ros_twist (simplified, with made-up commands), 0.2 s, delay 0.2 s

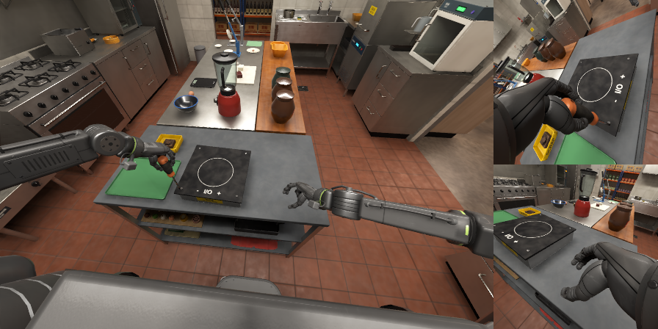R 417 -117 173, -10 51 -85, 98 21 1, 44, tips 13 11 105, 20 68 105, 6 68 105, -8 34 55, -18 33 50. L 463 334 255, -2 2 -100, -80 60 3, 25, tips 13 -20 104, 21 -56 105, 5 -58 106, -9 -36 47, -18 -35 43. Base. Head 6 51. Camera 128 9 722, 62 6 -78, 10 -99 0

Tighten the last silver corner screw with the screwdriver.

right_twist: {linear: {x: 0.000, y: 0.000, z: 0.000}, angular: {x: 0.00, y: 0.00, z: 0.00}}
right_gripper: {position: 0.044}
right_thumb: {thumb_x: 0.000, thumb_y: 0.000, thumb_z: 0.000}
right_index: {index_x: 0.000, index_y: 0.000, index_z: 0.000}
right_middle: {middle_x: 0.000, middle_y: 0.000, middle_z: 0.000}
right_ring: {ring_x: 0.000, ring_y: 0.000, ring_z: 0.000}
right_little: {little_x: 0.000, little_y: 0.000, little_z: 0.000}
left_twist: {linear: {x: 0.006, y: 0.002, z: 0.002}, angular: {x: 0.01, y: -0.03, z: 2.06}}
left_gripper: {position: 0.009}
left_thumb: {thumb_x: 0.000, thumb_y: 0.000, thumb_z: 0.000}
left_index: {index_x: 0.000, index_y: 0.000, index_z: 0.000}
left_middle: {middle_x: 0.000, middle_y: 0.000, middle_z: 0.000}
left_ring: {ring_x: 0.000, ring_y: 0.000, ring_z: 0.000}
left_little: {little_x: 0.000, little_y: 0.000, little_z: 0.000}
cmd_vel: {linear: {x: 0.000, y: 0.000}, angular: {z: 0.00}}
head: {pan: 0.00, tilt: 0.00}
